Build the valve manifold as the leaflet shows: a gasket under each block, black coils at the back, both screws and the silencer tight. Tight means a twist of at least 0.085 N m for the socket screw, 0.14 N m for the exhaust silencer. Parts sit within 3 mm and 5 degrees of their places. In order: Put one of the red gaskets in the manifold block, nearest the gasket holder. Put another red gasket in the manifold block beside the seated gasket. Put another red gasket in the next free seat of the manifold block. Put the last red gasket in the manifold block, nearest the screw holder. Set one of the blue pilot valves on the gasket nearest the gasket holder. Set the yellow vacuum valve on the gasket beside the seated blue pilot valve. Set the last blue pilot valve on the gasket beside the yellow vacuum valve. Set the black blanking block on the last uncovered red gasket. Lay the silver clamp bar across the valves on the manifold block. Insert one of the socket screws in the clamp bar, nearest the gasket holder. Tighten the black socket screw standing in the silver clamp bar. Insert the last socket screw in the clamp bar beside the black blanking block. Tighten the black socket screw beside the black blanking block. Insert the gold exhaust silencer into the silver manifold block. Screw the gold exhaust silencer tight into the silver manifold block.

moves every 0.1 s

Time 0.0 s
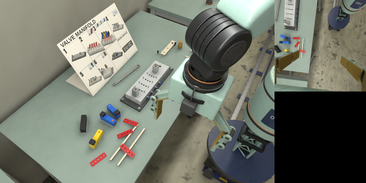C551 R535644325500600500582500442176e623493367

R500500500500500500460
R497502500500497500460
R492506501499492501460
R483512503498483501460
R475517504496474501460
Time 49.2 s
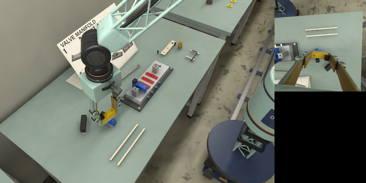C551 R470683370498600499422498438075e568531383

R536482550501535498500
R536482550501534498500
R536482550501534497500
R535482550501534497500
R535482550501535497500
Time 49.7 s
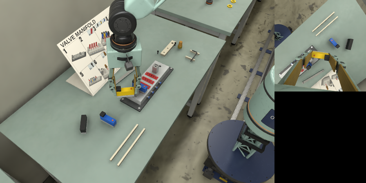C551 R489673395498600499400498495075e583515397

R534484547501536498500
R531488543501538498500
R528499539501534498500
R525512537501525498500
R520528530501515498500
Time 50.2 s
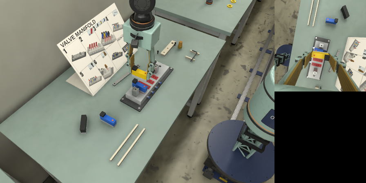C551 R506671416499600499415500552075e593507409

R513540519501507499500
R506541509
R502531503
R501517500
hold
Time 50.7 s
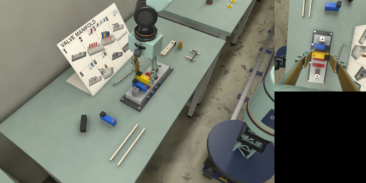C551 R509687422500600500418500558075e586513412

R500500500
hold
hold
hold
hold
R500501500
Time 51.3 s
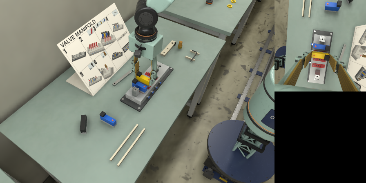C551 R509688422500600500418500558075e586513412

R500503500
R500505500
R500505500
R500505500
R500506500
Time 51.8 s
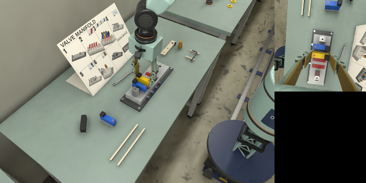C551 R509690422500600500418500558075e584514413

R500506499
R501504500
R501501500
hold
R500501500
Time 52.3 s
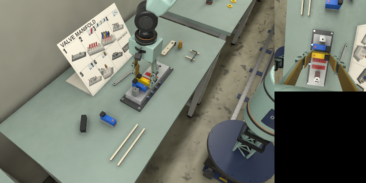C551 R510691422500600500418500558075e584515413

R500500500
hold
hold
hold
R500500500500500500510
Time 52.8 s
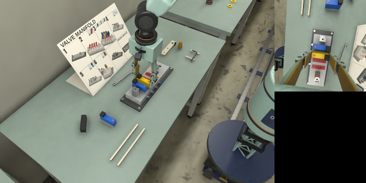C551 R510691422500600500418500558075e584515413

hold
hold
hold
hold
R500494500
R500485500
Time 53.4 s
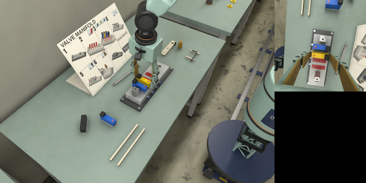C551 R510691422500600500418500558085e584515413

R497470496
R492456490500500500503
R481456478
R470469465500499499500
R461490456
